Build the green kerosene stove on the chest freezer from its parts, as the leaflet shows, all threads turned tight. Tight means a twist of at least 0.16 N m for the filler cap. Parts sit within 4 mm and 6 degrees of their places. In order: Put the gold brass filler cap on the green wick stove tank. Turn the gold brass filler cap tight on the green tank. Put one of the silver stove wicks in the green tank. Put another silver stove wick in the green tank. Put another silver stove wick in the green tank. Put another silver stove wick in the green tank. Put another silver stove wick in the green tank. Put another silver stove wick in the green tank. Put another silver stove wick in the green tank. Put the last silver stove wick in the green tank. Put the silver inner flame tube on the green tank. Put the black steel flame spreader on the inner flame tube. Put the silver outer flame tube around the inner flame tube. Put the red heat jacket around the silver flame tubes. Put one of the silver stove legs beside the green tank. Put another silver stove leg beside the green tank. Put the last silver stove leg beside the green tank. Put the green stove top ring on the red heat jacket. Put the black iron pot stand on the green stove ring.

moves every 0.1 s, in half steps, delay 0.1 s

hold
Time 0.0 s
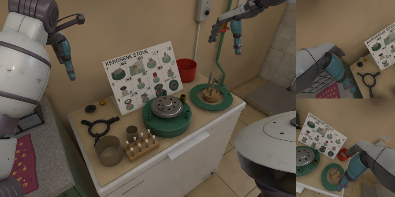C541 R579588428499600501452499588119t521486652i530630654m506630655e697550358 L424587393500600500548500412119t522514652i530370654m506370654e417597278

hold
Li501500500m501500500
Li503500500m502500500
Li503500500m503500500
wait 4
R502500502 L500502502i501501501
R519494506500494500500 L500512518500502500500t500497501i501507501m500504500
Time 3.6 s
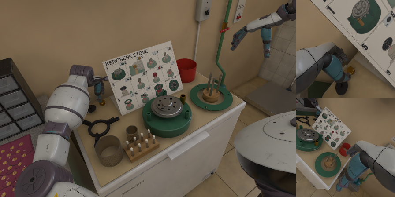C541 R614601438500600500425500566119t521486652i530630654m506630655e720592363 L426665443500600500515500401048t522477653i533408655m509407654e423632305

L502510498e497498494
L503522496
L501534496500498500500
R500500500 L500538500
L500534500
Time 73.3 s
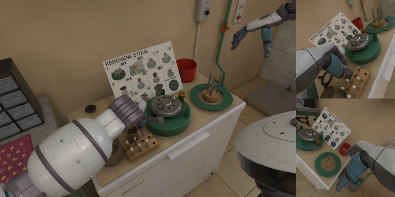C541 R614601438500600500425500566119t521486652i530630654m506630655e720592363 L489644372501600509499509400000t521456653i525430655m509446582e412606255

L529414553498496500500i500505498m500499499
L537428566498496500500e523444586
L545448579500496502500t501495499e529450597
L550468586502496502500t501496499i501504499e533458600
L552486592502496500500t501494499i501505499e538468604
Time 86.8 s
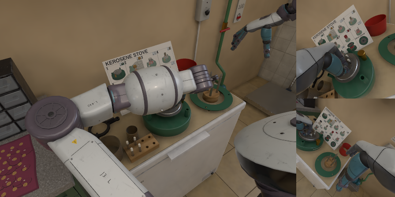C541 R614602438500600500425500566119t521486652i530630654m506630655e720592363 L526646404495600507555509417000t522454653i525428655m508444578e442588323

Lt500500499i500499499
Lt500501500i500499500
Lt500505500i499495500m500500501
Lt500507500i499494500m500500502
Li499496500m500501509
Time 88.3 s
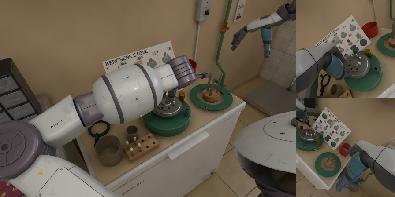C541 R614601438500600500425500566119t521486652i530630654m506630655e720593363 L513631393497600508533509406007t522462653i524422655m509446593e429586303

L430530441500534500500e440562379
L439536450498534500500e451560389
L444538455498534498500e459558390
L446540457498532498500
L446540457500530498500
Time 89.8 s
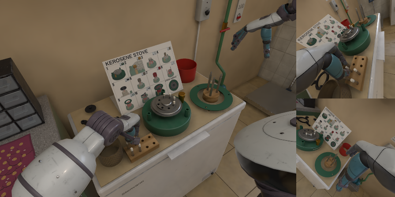C541 R614602438500600500425500566119t521486652i530630654m506630655e720592363 L480660365502600508472508404007t522462653i524422655m509446593e411618239

hold
hold
hold
L500502500i500501500
Lt500497500i500504500
L500504500i500504500
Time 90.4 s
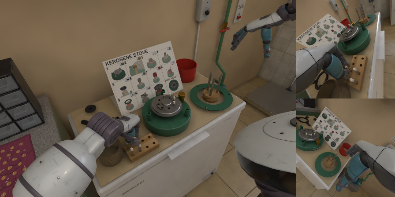C541 R614602438500600500425500566119t521486652i530630654m506630655e720592363 L480660365502600508472508404007t522462653i524423655m509446593e411619239

Li500505500
Lt500497500i501505500
L500502500i501505500
Lt500497500i501505500
Lt500501500i500501500
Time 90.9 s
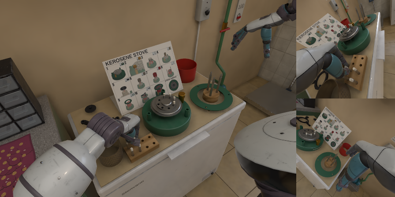C541 R614602438500600500425500566119t521486652i530630654m506630655e720592363 L480661365503600508472508404000t522458653i525429655m509446593e411619239

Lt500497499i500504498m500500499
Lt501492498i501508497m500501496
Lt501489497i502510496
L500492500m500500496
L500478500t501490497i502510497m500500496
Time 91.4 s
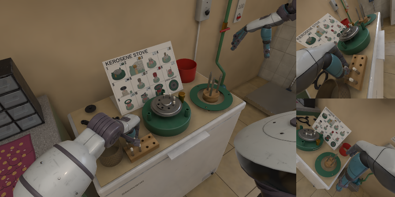C541 R614602438500600500425500566119t521486652i530630654m506630655e720592363 L480661365503600508472508404000t522457653i525432654m509446589e411619239

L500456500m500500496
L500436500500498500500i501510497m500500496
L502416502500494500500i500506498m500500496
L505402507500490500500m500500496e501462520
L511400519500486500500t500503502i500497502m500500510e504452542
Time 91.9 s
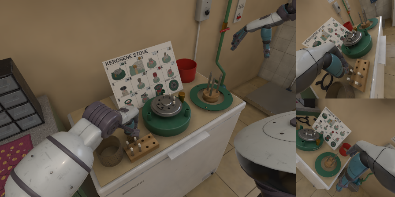C541 R614601438500600500425500566119t521486652i530630654m506630655e720592363 L480649365502600508474509404000t522452651i525436653m509446583e411616240

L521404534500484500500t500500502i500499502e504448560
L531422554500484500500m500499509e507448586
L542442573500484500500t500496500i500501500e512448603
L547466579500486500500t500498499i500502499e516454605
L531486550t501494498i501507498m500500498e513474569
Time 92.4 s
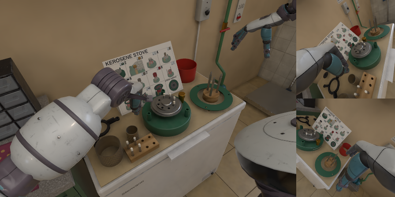C541 R614602438500600500425500566119t521486652i530630654m506630655e720592363 L487626377502600508488509401000t521452653i525435655m509446593e412603257

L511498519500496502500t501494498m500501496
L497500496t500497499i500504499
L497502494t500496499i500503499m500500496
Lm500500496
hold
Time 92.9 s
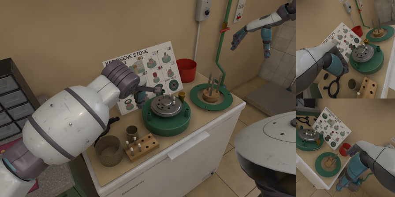C541 R614601437500600500425500566119t521486652i530630654m506630655e720592363 L489625381501600508491508401000t521453653i525437655m509446588e414600265

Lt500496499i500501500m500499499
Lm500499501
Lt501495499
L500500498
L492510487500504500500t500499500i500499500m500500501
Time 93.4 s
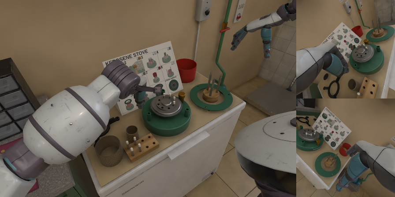C541 R614601438500600500425500566119t521486652i530630654m506630655e720592363 L489626381501600508491508401000t521452653i525435655m509445587e414600265

L484522474500508500500t500506500i499491501m500500504
L474548459500512500500t500511500i498484501m500500505
L471570449500516500500i499489500m500500505
L467586446500520498500e491554416
L469588450500520498500m500500501e495548416
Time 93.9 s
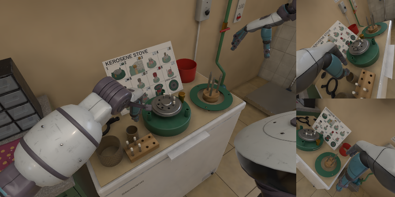C541 R614602438500600500425500566119t521486652i530630654m506630655e720593363 L485634374501600508483508402006t521460653i523422656m509446592e412607255

L476580459500514500500t501500500i500500499
L484572468500508500500
L492560483
L495554495
L498542500
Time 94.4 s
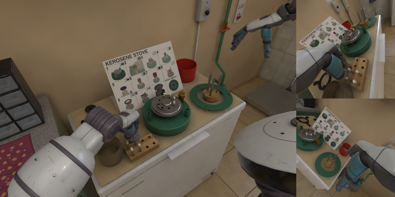C541 R614601438500600500425500566119t521486652i530630654m506630655e720592363 L480655365502600509472509404007t522462653i524422655m509446593e411617239

L500530500
L500514500
L500506500500502500500
hold
L500500500
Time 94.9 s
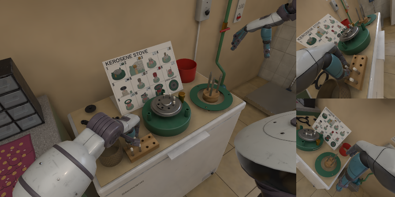C541 R614601438500600500425500566119t521486652i530630654m506630655e720592363 L480660365502600508472509404007t522462653i524422655m509446593e411620239

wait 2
Lt500497500i500502500
L500502500t500495500i500504500
hold
L500504500t500496500i501504500
Lt500496500i501504500
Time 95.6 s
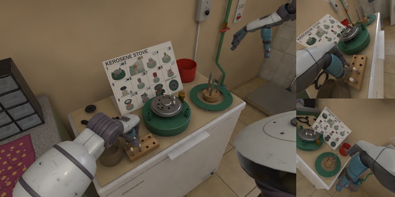C541 R614602438500600500425500566119t521486652i530630654m506630655e720592363 L480660365502600508472509405002t522458653i524425655m509446593e411620238

L500502500t499496500i500504500
Lt500498500i500502500
L500502500t500497499i500503499m500500499
Lt501493497i501507497m500501496
Lt502489496i502510496
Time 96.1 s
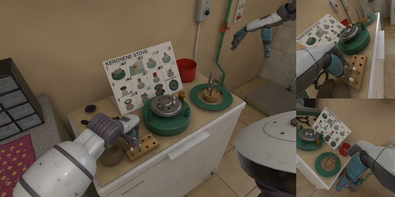C541 R614601438500600500425500566119t521486652i530630654m506630655e720592363 L480661365502600508472509405000t521455653i524428655m509446593e411620238

Lm500500496
Lm500500496
Lm500500496
Lm500500496
Lm500500496
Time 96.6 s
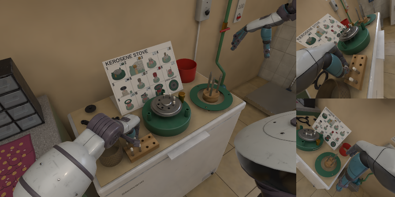C541 R614601438500600500425500566119t521486652i530630654m506630655e720592363 L480661365502600508472509405000t521454652i525429654m509446586e411620238

hold
L500492500m500500496
L500480500
L500460500500498500500e501482504
L500438500500496500500m500499498e501474506
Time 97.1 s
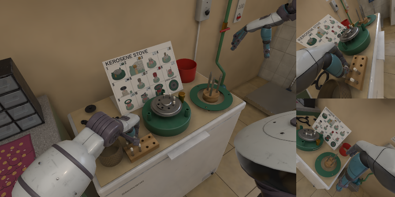C541 R614602438500600500425500566119t521486652i530630654m506630655e720592363 L480658365502600509472509404000t521454652i525429654m509446580e411620239

L502418502500494500500e502470512
L505404505500490500500e501466520
L510400517500486500500e501458536
L518402532500484500500e504452564
L531418550498484500500e505448584
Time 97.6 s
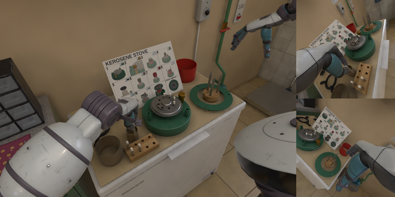C541 R614601437500600500425500566119t521486652i530630654m506630655e720592363 L481637367502600509480509402000t521454652i525429654m509445579e411612243

L542440571498484500500e510448606
L549466584500486502500e517450615
L554484592500486502500e521456616
L554498592502486502500e527464613
L554508592502486500500e531472611
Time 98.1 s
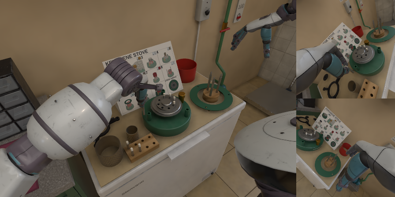C541 R614602438500600500425500566119t521486652i530630654m506630655e720592363 L491625383501600508491508401000t521454652i525429654m509445579e414599268

L554512592502488500500e534480608
L554516592502488500500e538484606
L550524586502488502500e539490598
L542522571502490502500e535492578
L531518552502494502500e528494557
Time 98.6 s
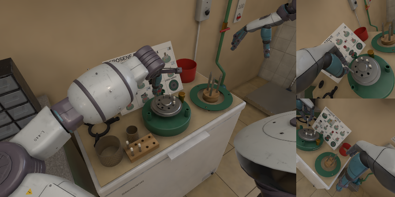C541 R614602438500600500425500566119t521486652i530630654m506630655e720592363 L505629408500600508504508400000t521454652i525429654m509445579e423594295

L518512532502496500500
L510508517
L503504508
hold
hold
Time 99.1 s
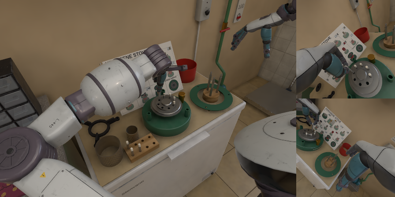C541 R614602438500600500425500566119t521486652i530630654m506630655e720592363 L509631414500600508506508401000t521454652i525429654m509445579e427593304

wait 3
Lt503490497m500499500
hold
hold
L500504500
L498508500
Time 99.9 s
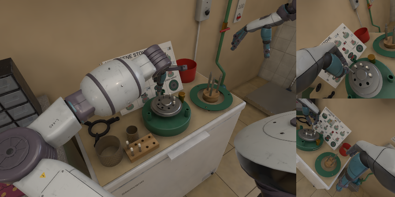C541 R614602438500600500425500566119t521486652i530630654m506630655e720592363 L509631415500600509506509401000t522454653i525429654m509444579e427593304

L498512500
L498514500
L500522500
L500530500
L500540500
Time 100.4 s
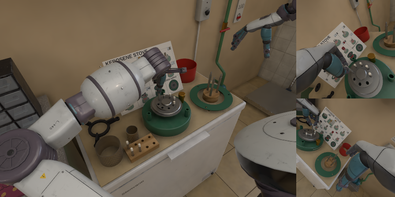C541 R614601438500600500425500566119t521486652i530630654m506630655e720592363 L508633415500600509506509401000t522454653i525429654m509444579e427595304

L500546500e496516501
L500546500
L502538500
L500524500
L500512500
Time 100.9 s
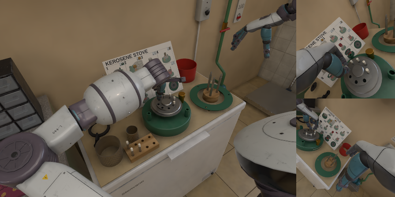C541 R614602438500600500425500566119t521486652i530630654m506630655e720592363 L508644415500600509506509401000t522454653i525429654m509444579e426600304

L500504500
hold
hold
hold
hold
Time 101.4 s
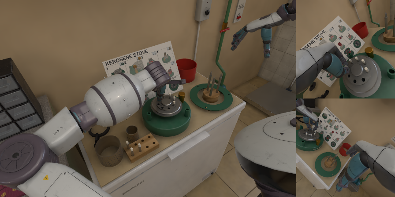C541 R614601438500600500425500566119t521486652i530630654m506630655e720592363 L508646415500600509506509401000t522454652i525429654m509444579e426601305

Lt502493498i500507498
L500498500t501498499i500502499
Lt500501500i501500500
L500498502i500499500
Li500499500
Lt500501500
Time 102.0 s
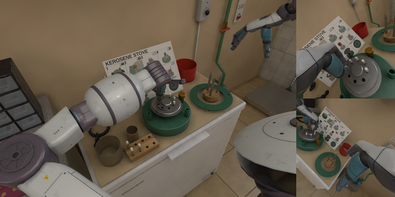C541 R614602438500600500425500566119t521486652i530630654m506630655e720592363 L508646415500600509506509401000t522455653i525428654m509444579e426600305

Lt501503500i500497500
Lt501504500
Lt500504500m500501502
Li499498500m500499505
L500492500t499502500m500502509
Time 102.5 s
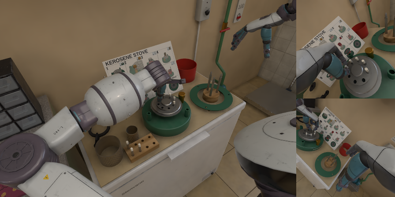C541 R614601438500600500425500566119t521486652i530630654m506630655e720592363 L508646415500600509506509401004t522459653i525425654m509444579e426600305

L500476500i499498500m500501505
L498452498m500503506
L497424494500504500500m500501505e505464489
L491412475500506500500e496458468
L481418448500510500500t500501501e485466446
